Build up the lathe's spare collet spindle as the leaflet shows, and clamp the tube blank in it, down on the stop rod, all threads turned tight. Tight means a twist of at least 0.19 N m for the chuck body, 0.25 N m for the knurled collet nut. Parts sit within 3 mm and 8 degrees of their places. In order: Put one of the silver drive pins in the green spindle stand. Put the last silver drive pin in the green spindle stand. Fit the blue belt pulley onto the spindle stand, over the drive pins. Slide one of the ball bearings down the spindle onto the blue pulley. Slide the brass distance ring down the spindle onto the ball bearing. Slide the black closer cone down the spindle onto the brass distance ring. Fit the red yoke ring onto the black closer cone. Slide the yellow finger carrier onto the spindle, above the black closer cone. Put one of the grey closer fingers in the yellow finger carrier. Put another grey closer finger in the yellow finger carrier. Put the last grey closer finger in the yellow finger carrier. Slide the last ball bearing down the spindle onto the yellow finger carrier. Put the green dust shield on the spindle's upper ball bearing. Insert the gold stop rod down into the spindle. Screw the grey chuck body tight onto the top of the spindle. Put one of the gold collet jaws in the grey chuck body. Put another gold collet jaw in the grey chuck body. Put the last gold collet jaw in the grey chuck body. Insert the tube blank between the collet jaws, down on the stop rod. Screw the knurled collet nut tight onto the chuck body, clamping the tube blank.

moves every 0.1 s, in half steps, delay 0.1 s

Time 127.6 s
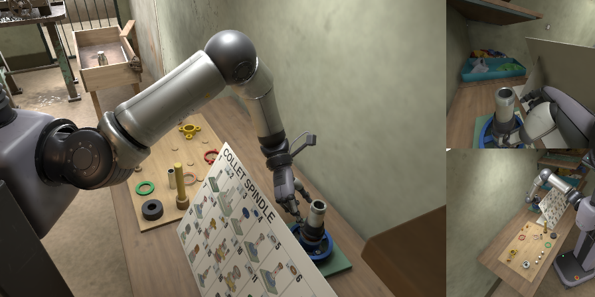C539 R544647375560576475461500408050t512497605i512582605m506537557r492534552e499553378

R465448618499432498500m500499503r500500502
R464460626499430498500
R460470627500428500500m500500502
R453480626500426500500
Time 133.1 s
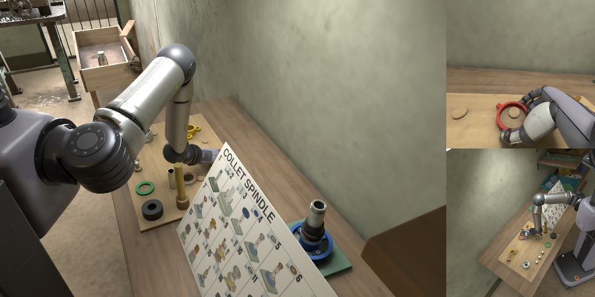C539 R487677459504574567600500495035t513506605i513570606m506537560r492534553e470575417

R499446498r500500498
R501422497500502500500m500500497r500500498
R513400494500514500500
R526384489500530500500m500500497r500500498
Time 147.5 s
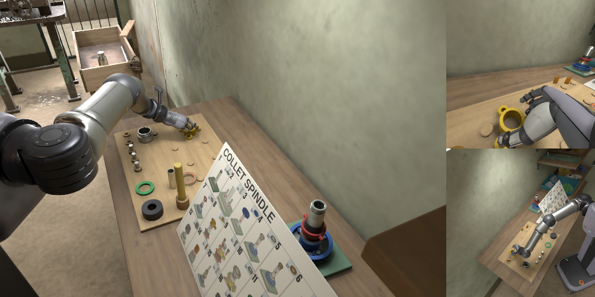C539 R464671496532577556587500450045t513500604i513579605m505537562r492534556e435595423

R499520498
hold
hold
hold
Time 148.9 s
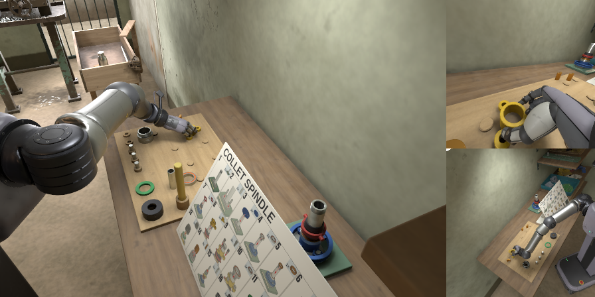C539 R464675497532577556587500450031t513509604i513568605m505537562r492534556e434600422

Rt500504500i500497500
Rt501513499i501489498m500500498r500500498
Rt501522497i502482496m500500497
R497490499t501523496i502479495r500500497
R497476499t501523496i502478495m500500497
R499454498t502523496m500500497r500500498
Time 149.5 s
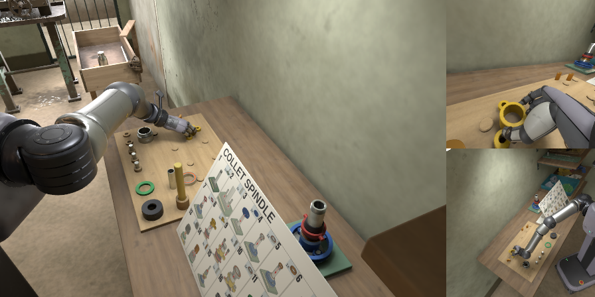C539 R464675496532577556587500450028t512510604i513565605m505537560r492534554e434600422

R501430497r500500498
R511406491500504500500m500500497r500500498
R525388482500512500500e520398496
R544378472500518500500m500500498r500500498
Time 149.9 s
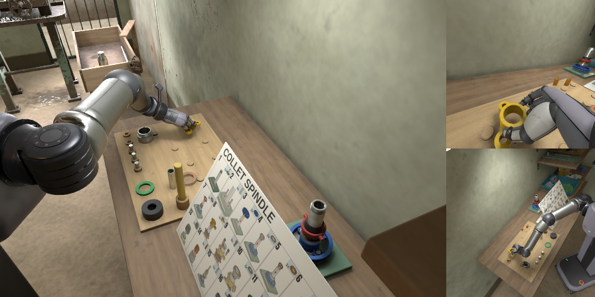C539 R464666496532577556587500450028t512510604i512565605m505537557r492534551e436590423

R563380459500524500500m500500498r500500498
R576388449500526500500
R584400438500528500500m500501498r500501498
R590412431500530500500
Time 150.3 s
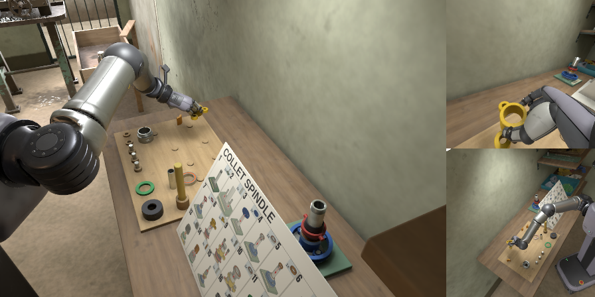C539 R473647491538576552581500441028t512510604i512565605m505537554r492534549e441573420

R593420424500530500500
R593428419500530500500
R592434413500530500500r500501499
R593440408500530500500
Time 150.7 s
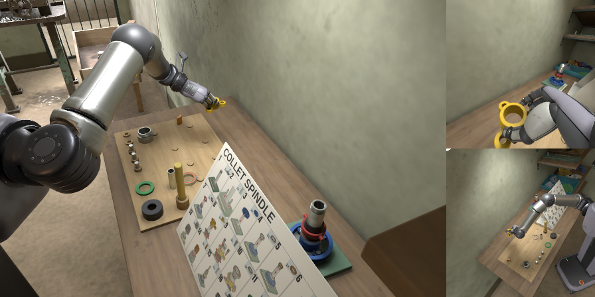C539 R489634479546576545570500429028t512510604i512565605m505538553r492535548e450561414

R592446402500532500500
R589452399500532500500e544456447
R587458395500532500500
R584462393499532498500
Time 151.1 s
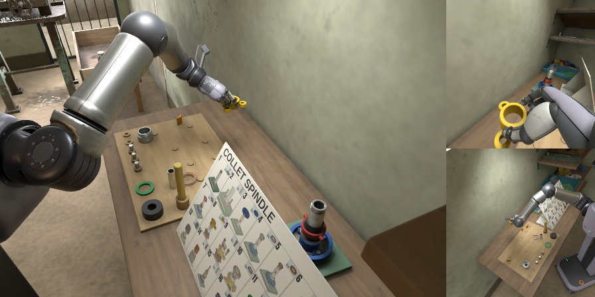C539 R505625464553577537557501418028t512510604i512565605m505538553r492536547e459554405

R582466389500532500500
R579472384500532500500
R576476381500532500500
R573482378499532498500
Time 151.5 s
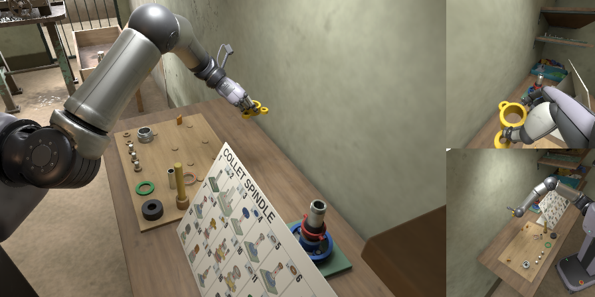C539 R519620446558577527541501409028t512510604i512565605m505538553r492536547e466548395

R570486377497532499500
R565490375498530501500
R561496372500532500500
R558500369500532500500
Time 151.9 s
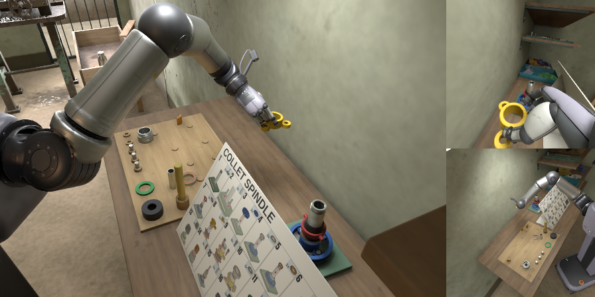C539 R531618426562577516525500403028t512510604i512565605m505538553r492536547e473546385

R553504369499532498500
R549508369499532498500
R543514367500530500500
R539520367500532500500e521504449
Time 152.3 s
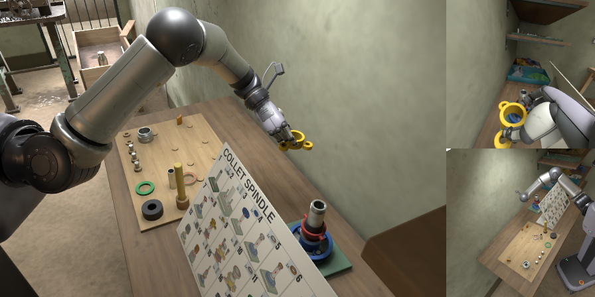C539 R541619405564577505507500400028t512510604i512565605m505538553r492536547e478545375

R535526366500532500500e518506457
R527532374500530500500e511504480
R519534386499526498500e508506492
R512534409497520499500e502506510
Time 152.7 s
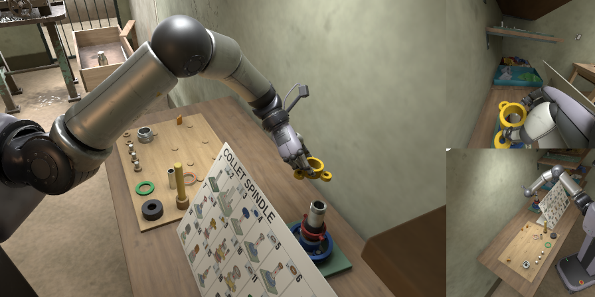C539 R548623383564577494490501401028t512510604i512565605m505538553r492536547e481546367

R506532436e503508516
R503524462500508500500e502508514
Re503506507
R497504493
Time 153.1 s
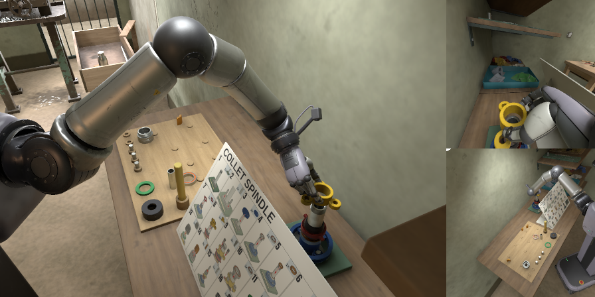C539 R550629371563577488481500402028t512510604i512565605m505538553r492536547e481546369

R497498497500500500500
hold
hold
hold
hold
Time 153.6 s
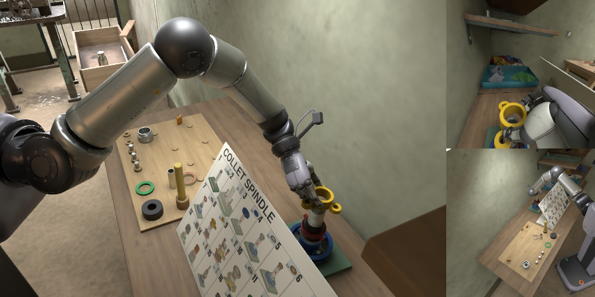C539 R550630370563577488480500402028t512510604i512565605m505538553r492536547e481547369

R496496502
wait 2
R496502502499498492500
R495510502499498487500
R495516502499498487500
R494518501
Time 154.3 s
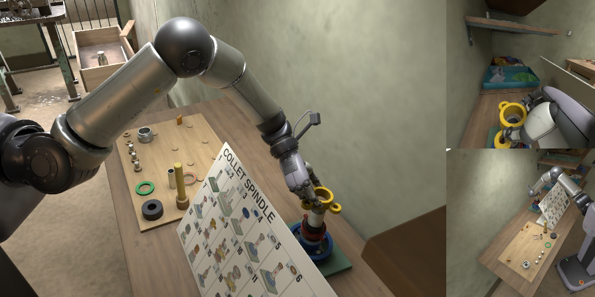C539 R550631370566574488481500402028t512510604i512565605m505538553r492536547e481547370

R496518500
R496520500
R497532499
R498544501
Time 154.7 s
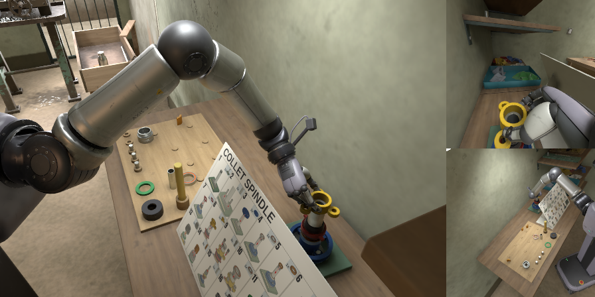C539 R549635370568573488481501402028t512510604i512565605m505538553r492536547e482549372

R498556501
R496558502
R496548502
R497534499
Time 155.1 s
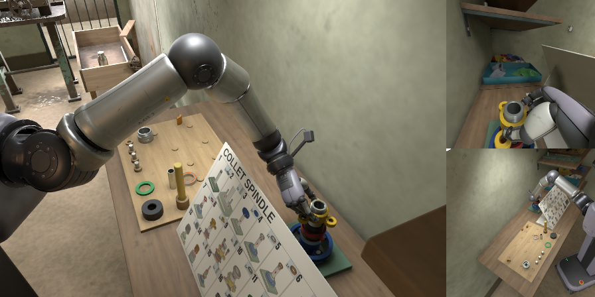C539 R549644370567573488481501402028t512511604i512565605m505538553r492536547e485554374

R497518499
hold
hold
hold
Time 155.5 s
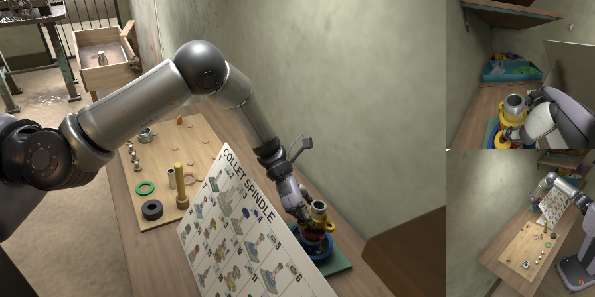C539 R549647370568573488481501402028t512511604i512565605m505538553r492536547e487558375

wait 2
Rt501512499i502489499
R498496501t499500500i500499500
R498494501t500498500i500501500
R496492502t500497500i499502500
R486484502t501497500i500503500
R474474505t500493500i500508500m500499502r500499502
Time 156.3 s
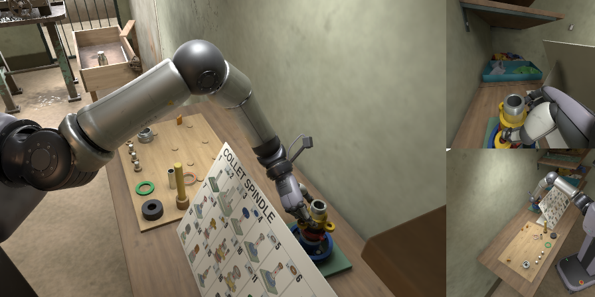C539 R549647370568573488482501402032t512508605i511568605m505538553r492536547e486557375

R458460508t501492500i501511500m500499505r500499504
R449450508m500498506r500498505
R450450507m500499506r500499505
R461458506t500499500m500500505r500499505
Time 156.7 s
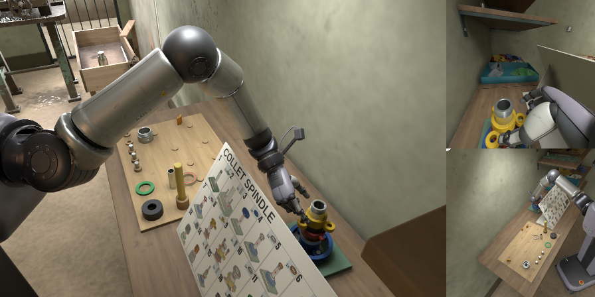C539 R543641371568573488482501402044t513500605i512578605m505536558r492534551e483552374

R476474504
R487486501r500500502
hold
hold
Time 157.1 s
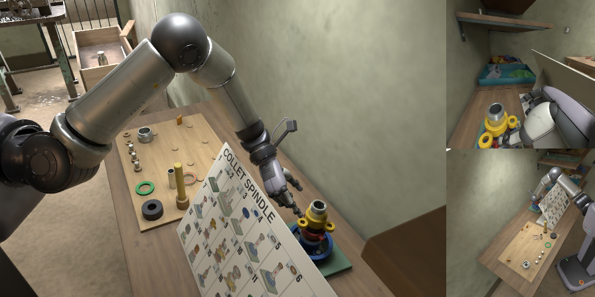C539 R539637372568573488482501402045t512500605i512579605m505537562r492533555e480546374

hold
R497482512500494504500t500508500i500492500
R496464526500488511500t500511500i500488500
R491454554503476521500t500511500i500488500
R485452579502466530500t500509500i500488500
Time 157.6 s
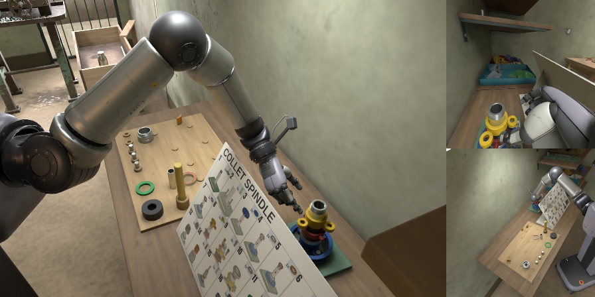C539 R539635373566574489484500401037t512505605i512572605m505537562r492534555e479545373

R474460604501456537500t500508500i500495500
R463468619498452540500t500508500i500495500
R449480626496448541500t501501500i501496500
R436488627495448542500t501507499i502487498m500500499r500500498
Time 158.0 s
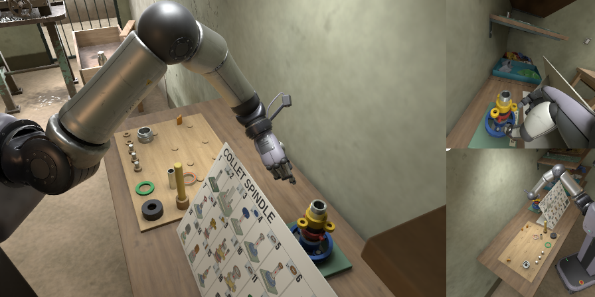C539 R535628388552585503505500400022t512515605i512563605m505537562r492534555e476541370

R423496622492450541500t500502500i500497500m500500501r500501500
R413502615489450540500t500510498i500492498m500500499r500500499
R403508607486452537500t500499500i499506501m500500501r500500501
R395512599483454536500t500498500
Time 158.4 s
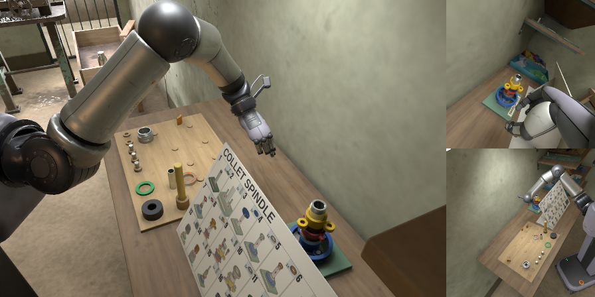C539 R524628409529595510533500406013t513520604i513556605m505536562r492534555e476542373

R388514592482456534500
R382518583482458532500
R377522577482458528500
R373524570481460526500
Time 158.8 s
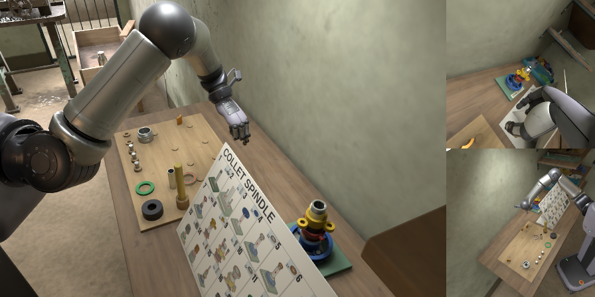C539 R506630424508600505556500417017t513519604i513560606m505537562r492534555e474544382

R369528561480462524500e458516569
R365530556479464522500
R363532550479466521500
R361532547480468518500
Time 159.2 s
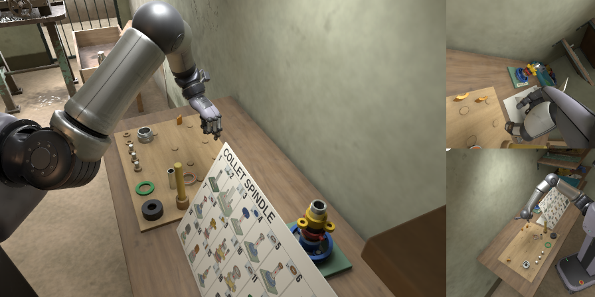C539 R485635435495600494573500431017t513518604i513560606m505537562r492534555e468547393

R360536540480468518500
R361538536479470516500
R360542530480470513500
R361546527480472513500
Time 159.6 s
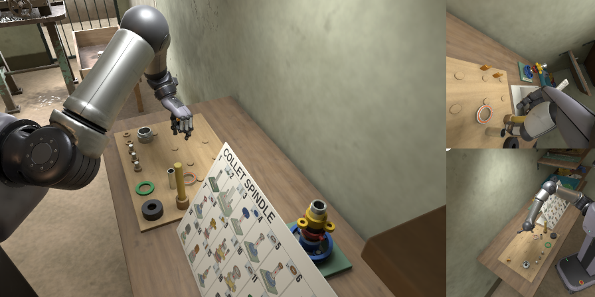C539 R463641441488597480584500446017t513518604i513560606m505537562r492534555e459552404

R361550523481472511500
R364556519481474511500e419560558
R378558515484478507500e422564550
R397558511488484508500e430560540
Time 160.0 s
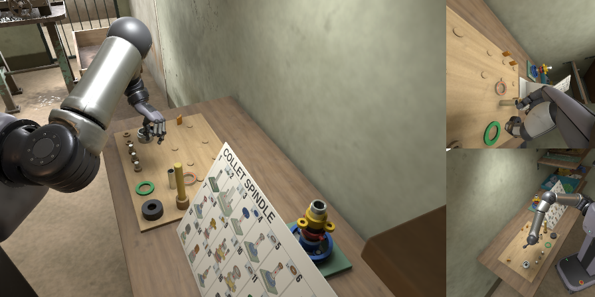C539 R440648445486593467591500460017t513518604i513560606m505537562r492534555e447560415

R428554506
R457544502
R478528499
R490514498500500500500
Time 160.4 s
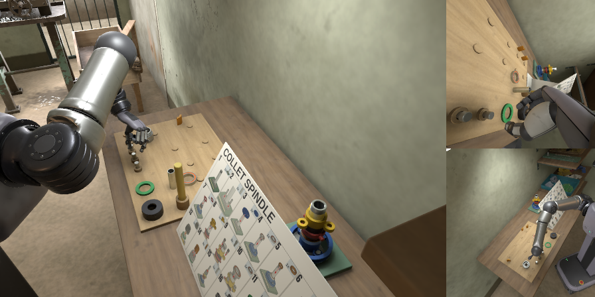C539 R427657447486591461594500466017t513518604i513560606m505537562r492534555e437569420

hold
hold
hold
hold
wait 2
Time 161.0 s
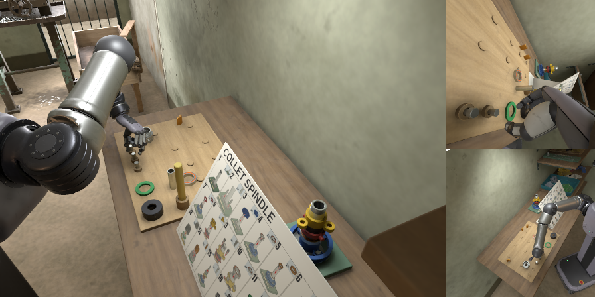C539 R426659447485591461594500466017t513518604i513560606m505537562r492534555e437571421

R501500497
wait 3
R498522496
R498544495
R498558495500498500500
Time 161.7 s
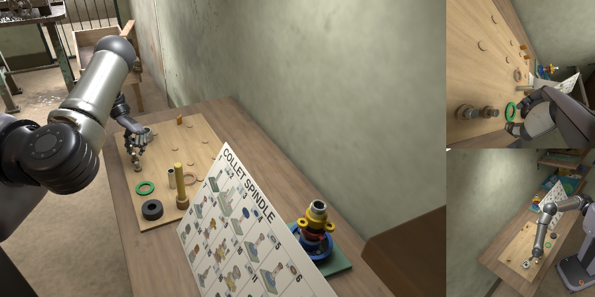C539 R426660446485591461594500466017t513518604i513560606m505537562r492534555e437571421

R498558496
R499546498
R499534498
R497520499
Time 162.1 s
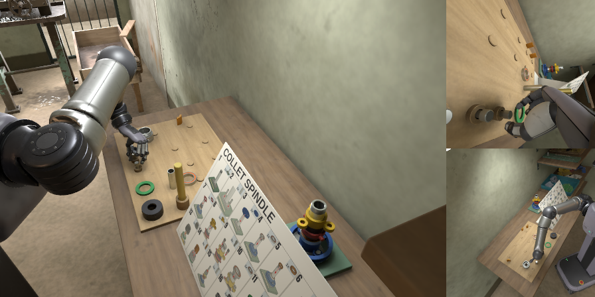C539 R426669446486591460594500467017t513518604i513560606m505537562r492534555e436578422

hold
hold
hold
hold
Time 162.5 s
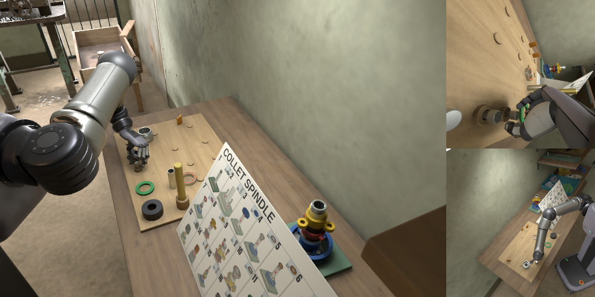C539 R426672446486591460594500467017t513518604i513560606m505537562r492534555e435580423

Rt500505500i500494500
hold
Rt500505500i500494500
Rt500504500i500494500
Rt500504500i500494500
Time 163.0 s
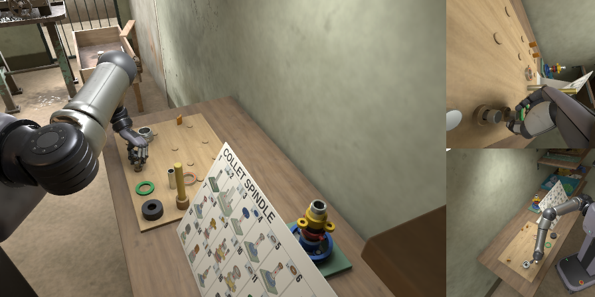C539 R426672446486591460594500467010t513523604i513555606m505537562r492534555e435580423

Ri501494500
Rt500504500i501493500
Rt500502500i501496499
Rt500506498i501492497m500500498r500500499
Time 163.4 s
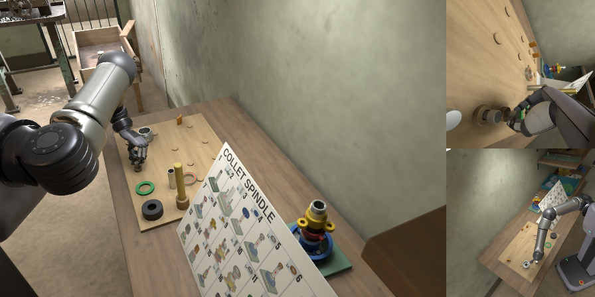C539 R426672446486591460594500467005t513525605i513550607m505537562r492534555e435580423

R499500498t501509497i501491496m500500497r500500497
hold
Rt501511497i501491497m500500497
Rt500508498i501493498m500500497r500500498
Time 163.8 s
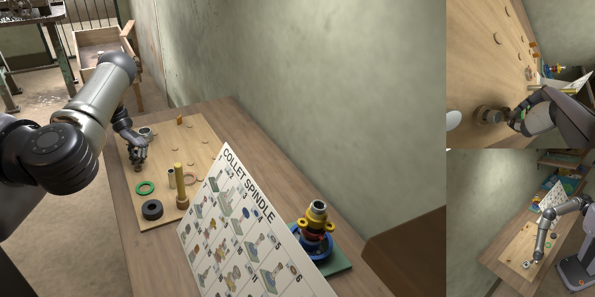C539 R426672446486591460594500467004t513526604i513549605m505537560r492534553e435580423

Rt501505499i501495499r500500498
Rm500500498r500501498
hold
R499496498
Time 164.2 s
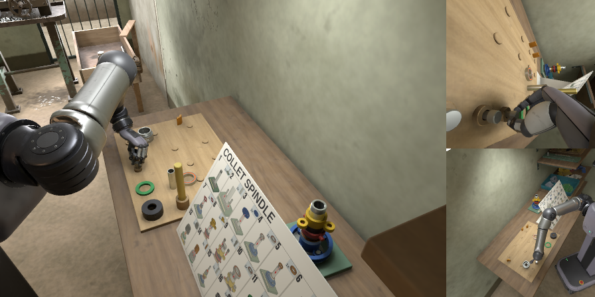C539 R426672446486591460594500467005t513526604i513549606m505537557r492534550e435580423

R499486498
R499470498
R500446500
R506424499t500505499m500500501r500500501
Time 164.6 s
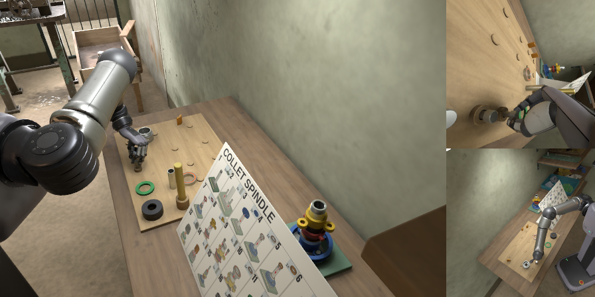C539 R426670446486591460594500467005t513526604i513549606m505537557r492535550e436579422

R526402499
R549390498499502498500e537418470
R575390495t500504499i500496499e549418463
R595398493e557426457
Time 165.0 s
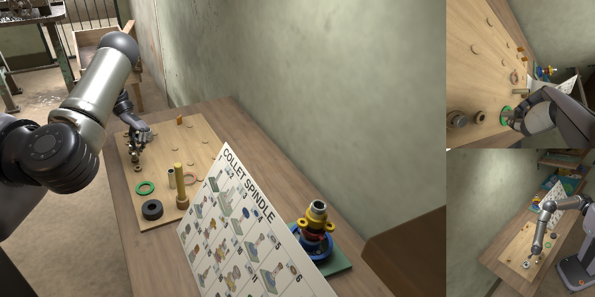C539 R431654446486591461594500466004t513526604i514549606m505537557r492535551e440568419

R609412489500502500500m500500501r500500501e566436451
R617422483
R624432478498502501500
R626438472
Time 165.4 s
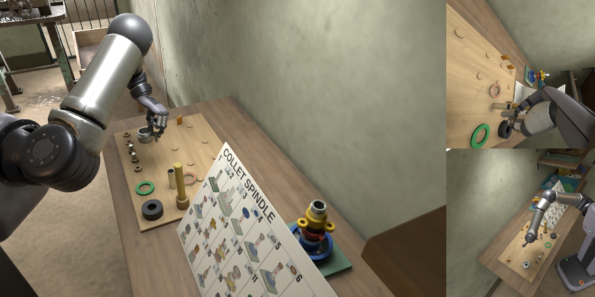C539 R449640444485591461594500466004t513526604i513549606m505537558r492535552e450557412

R628446467499502498500
R628452463499502498500
R628458458
R627464452500502500500
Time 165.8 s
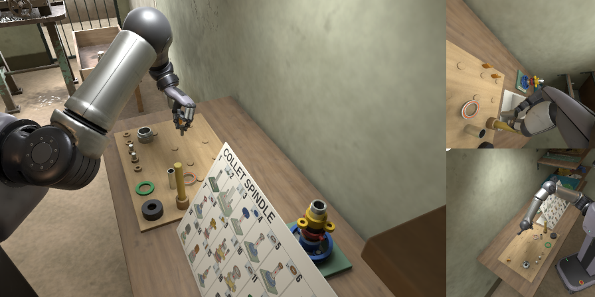C539 R470632440485591461593500465004t513526604i513549606m505537558r492535552e461552402

R628470447500502500500e553486437
R627474441
R625480437499502498500
R623484432499502498500
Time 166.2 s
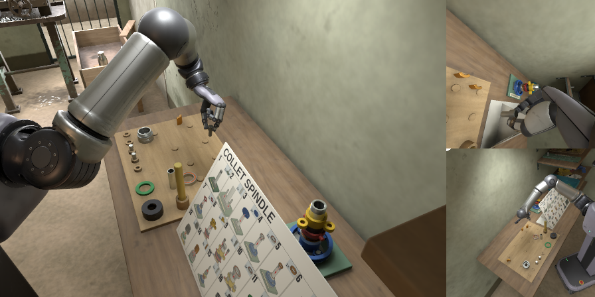C539 R491627431484591461593501463004t513526604i513549606m505537558r492535552e470549392

R621490428
R620494425499502498500
R617498419499502498500
R614504416
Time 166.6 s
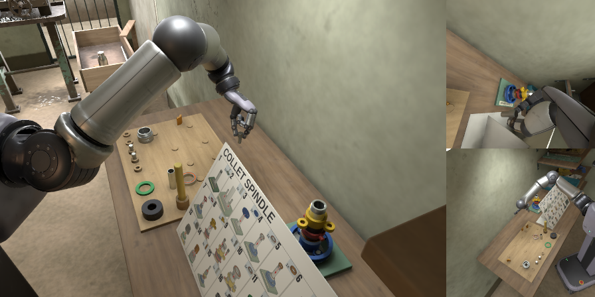C539 R511626420484591461593500462004t513526604i513549606m505537558r492535552e478550381

R610508412500502500500
R608514408
R602518404499502498500
R598524401499502498500
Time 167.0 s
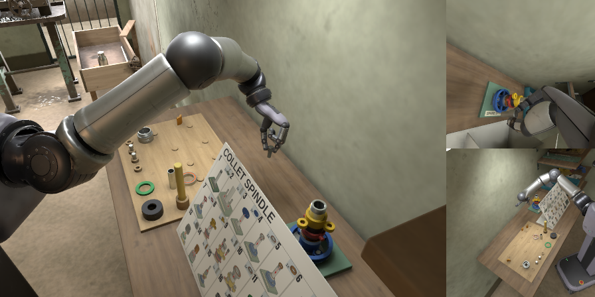C539 R530627406483591461592501461004t513526604i513549606m505537558r492535552e485553371

R593530399
R588534397499502498500
R576540405e516522467
R561540416e509514485
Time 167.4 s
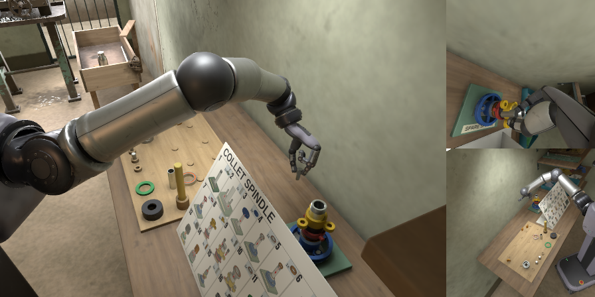C539 R545632389483591461592500460004t513526604i513549606m505537558r492535552e490557361

R542538437e506510495
R525532458e505512498
R512522477
hold
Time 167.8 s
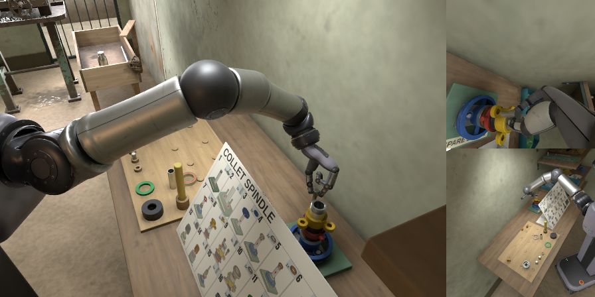C539 R552639379483591461591500460004t513526604i513549606m505537558r492535552e491559359

hold
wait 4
R496498502
hold
R495496502
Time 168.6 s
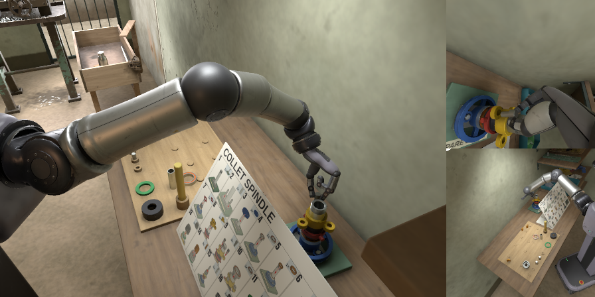C539 R553640379483591461592500460004t513526604i513549606m505537558r492535552e491560359

R496496502
hold
hold
R498504496504502489500t500505499i501494498e494488507
R497510493506502480500e488478516
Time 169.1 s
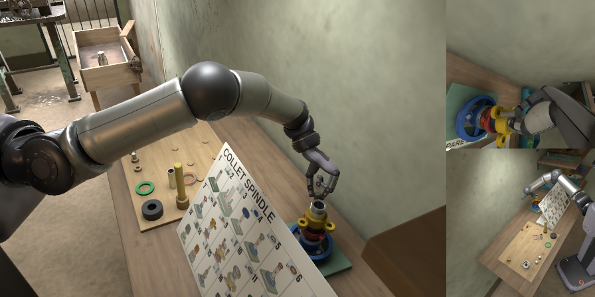C539 R553639379483591461592500460004t513526604i513549606m505537558r492535552e491560359

R496514491504502480500m500500499r500500499e488480518
R496514495
R497514499
R497514499501500497500
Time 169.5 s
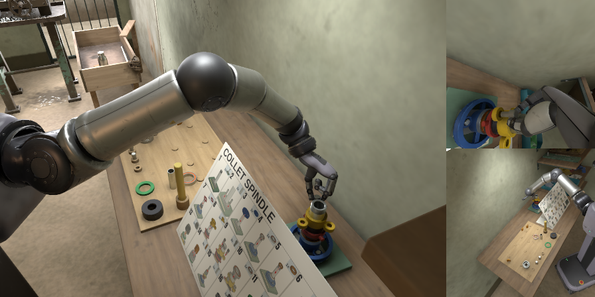C539 R553642378491593463591492459004t513525605i513548606m505537558r492535551e490557362

hold
R497504499
hold
hold
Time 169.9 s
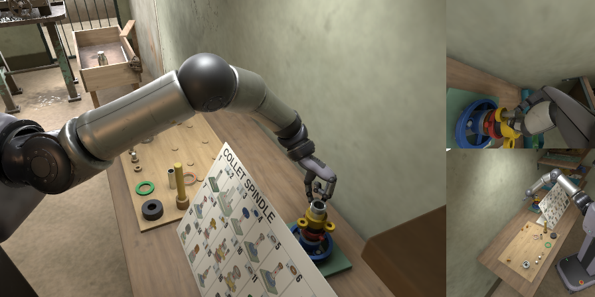C539 R553644378492593464591492459004t513525605i513548606m505537558r492535551e490558362

hold
R498506501
R497516499
R497522499
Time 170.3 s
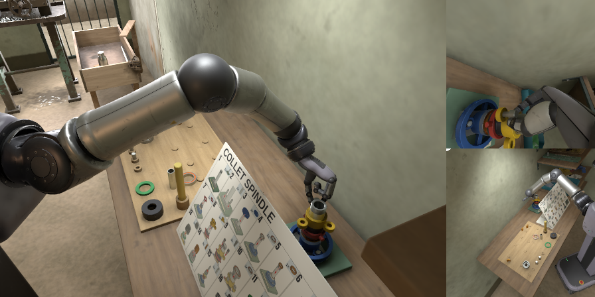C539 R553644378492593464591492459004t513525605i513548606m505537558r492535551e490558362

R497522499
hold
R497508499
hold
